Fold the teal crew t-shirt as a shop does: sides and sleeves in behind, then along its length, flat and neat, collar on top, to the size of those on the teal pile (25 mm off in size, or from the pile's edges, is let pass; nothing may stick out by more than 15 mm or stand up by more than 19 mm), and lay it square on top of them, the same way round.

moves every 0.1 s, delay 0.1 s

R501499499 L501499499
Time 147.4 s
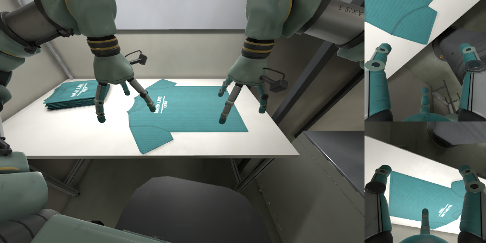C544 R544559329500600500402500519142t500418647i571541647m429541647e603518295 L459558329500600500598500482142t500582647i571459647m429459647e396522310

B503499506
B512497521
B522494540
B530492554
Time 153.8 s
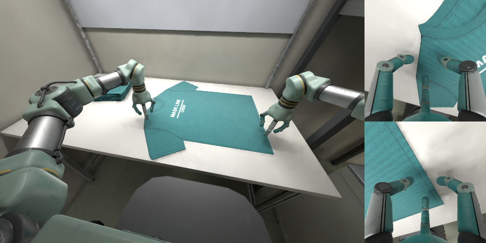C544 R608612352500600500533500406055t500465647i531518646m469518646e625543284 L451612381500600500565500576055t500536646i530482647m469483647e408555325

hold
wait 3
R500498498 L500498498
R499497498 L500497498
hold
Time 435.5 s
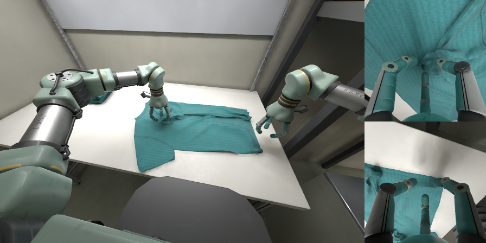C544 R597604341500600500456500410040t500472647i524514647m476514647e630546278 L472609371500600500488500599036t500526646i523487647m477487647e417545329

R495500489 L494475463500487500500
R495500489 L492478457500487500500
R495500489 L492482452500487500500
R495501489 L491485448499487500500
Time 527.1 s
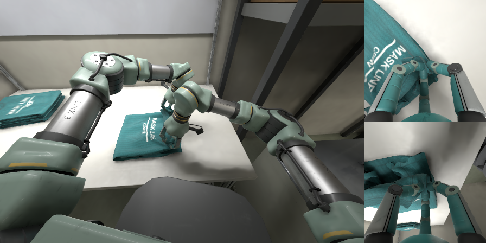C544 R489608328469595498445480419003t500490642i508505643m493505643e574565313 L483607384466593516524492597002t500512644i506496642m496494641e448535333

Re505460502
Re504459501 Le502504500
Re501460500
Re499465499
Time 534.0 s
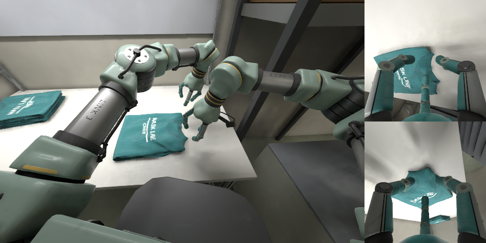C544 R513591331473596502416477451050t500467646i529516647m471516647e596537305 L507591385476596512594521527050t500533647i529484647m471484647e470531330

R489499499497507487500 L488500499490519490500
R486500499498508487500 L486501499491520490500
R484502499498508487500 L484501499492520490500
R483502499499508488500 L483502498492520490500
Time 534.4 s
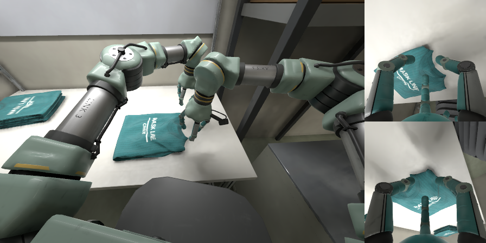C544 R510591331486599501410487459050t500467646i529516647m471516647e585531308 L504591385487599506599513506050t500533647i529484647m471484647e461531332

R483503499499507489500 L482503499493519491500
R484503499499506490500 L483504499495517492500
R488503499499504493500 L488503499496513493500
R491502499500503495500 L492502498498509495500
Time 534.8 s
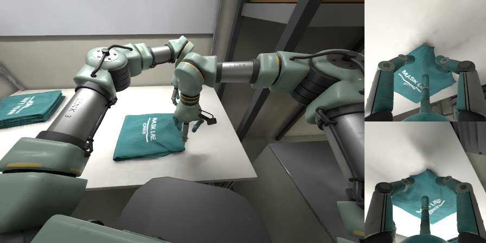C544 R505593331499600500406499466050t500467646i529516647m471516647e573528310 L498593385499600501599501484050t500533647i529484647m471484647e452533333

R496501498 L496501498
hold
hold
L500498498
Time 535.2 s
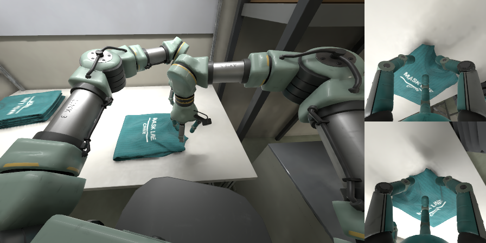C544 R504593331500600500406500467050t500467646i529516647m471516647e571527310 L498593385500600500598500482050t500533647i529484647m471484647e449534333

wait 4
R501499499 L501498498
hold
hold
R500499498500502500500t500497500i503502500m497502500 L500499499499498500500t500508500i507496500m493496500
R498500497499505500500 L498500500499496500500t500510500i508495500m492495500
R495502495499509500500t500497500 L494503501499490501500
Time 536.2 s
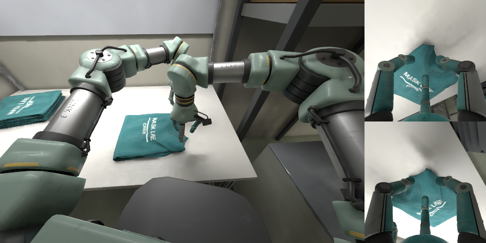C544 R504593331500600500405500469054t500465646i530517647m470517647e571528310 L497593385500600500599500483061t500539647i533481647m467481647e450534333

R492505493500513500500 L491505502500485501500
R490508492500515500500 L488508503500481500500
R489510491500517500500 L488509503500480500500
R489512492500518500500 L488512503500479500500
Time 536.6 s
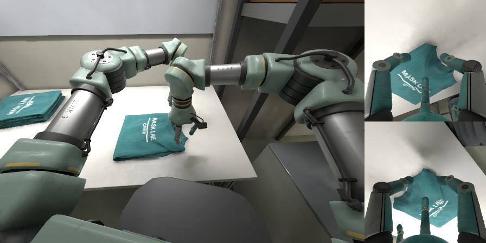C544 R501595329500600500402500482057t500464646i532518647m469518647e568530311 L495595387500600499600500499069t500543647i537479647m463479647e448535333

R489514492500518500500 L489514503500478500500
R490517492500518500500 L490516503500478500500
R491519493500517500500 L491518503501478500500
R492521493500517500500 L492521502501479500500e498521504
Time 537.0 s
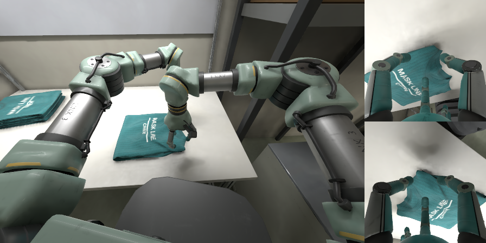C544 R498601327500600499400500502057t500464646i532518647m468518647e566535313 L491600388500600499597500524069t500543647i537479647m463479647e446539334

R493522494501516500500 L493522502501480500500
R495523494501515500500 L494523501500482500500
R496522495500512500500 L495521501500485500500
R498517496500509500500 L497517500500489500500
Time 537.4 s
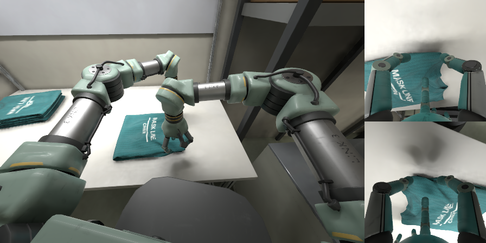C544 R495609325500600500403500522057t500464646i532518647m468518647e564540314 L488609389500600499588500547069t500543647i537479647m463479647e444545334

R499512498500506501500 L499512500500493500500
L500506499500496500500
hold
hold
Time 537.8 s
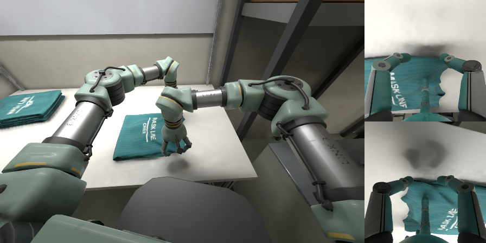C544 R495612325500600500404500527057t500464646i532518647m468518647e564543314 L488612390500600499585500553069t500543647i537479647m463479647e444547335

hold
R500500498 L500499498t500499500
R499502498 L499501498
R498505497500499500500 L498504498
R496507496 L497507498501500501500
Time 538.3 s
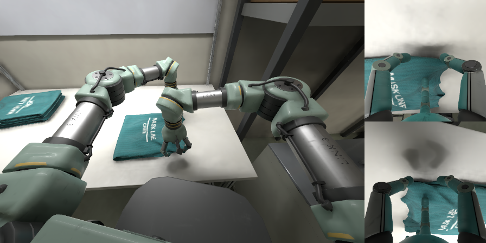C544 R494613324500600500404500527057t500464646i532518647m468518647e563544314 L488613390500600499585500553069t500542647i537479647m463479647e444548335

R496509496500498499500 L497509498
R496511496501498499500 L497511498
R498512497 L498512498
R499512497501498500500 L498512498
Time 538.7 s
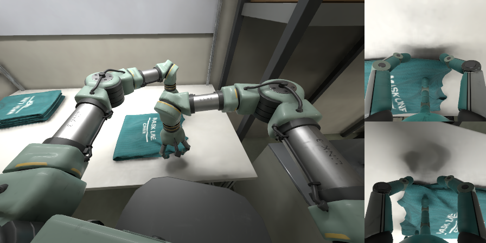C544 R493617323501600500403501525057t500464646i532518647m468518647e561546315 L486617390500600500585500553069t500542647i537479647m463479647e443550335

R500510498 L500509498
R500507499 L500506498
hold
hold
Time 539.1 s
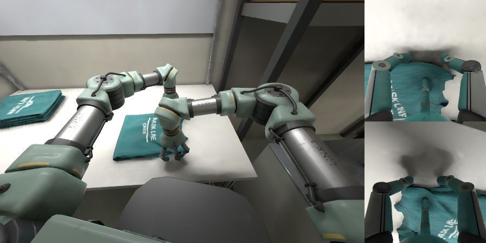C544 R493620324500600501403500524057t500464646i532518647m468518647e561548315 L486620390500600500585500553068t500542647i537479647m464479647e442552335

hold
hold
Rm500501500 Lm499499500
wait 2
R501501498 L500501498
Lm499498500
L500502498
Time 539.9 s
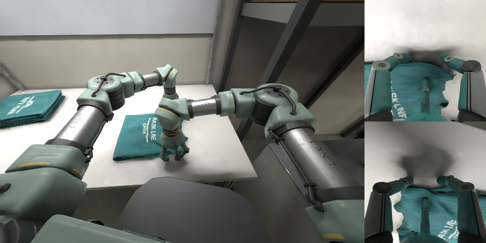C544 R493620323500600501403500524057t500464646i532518647m468518646e561548315 L486620390500600500585500553068t500542647i537479647m464479646e442552335

R501501499i499500500 Li499500500m500499501
R500501500t500504499i493496498m506497499 L501501497t500495499i494503499m505503500
Rt500503500i497498500m503499500 L501501496t500496500i497502500m502501501
R500501501t500506499i493496498m507496499 Lt500494499i492505499m507504499
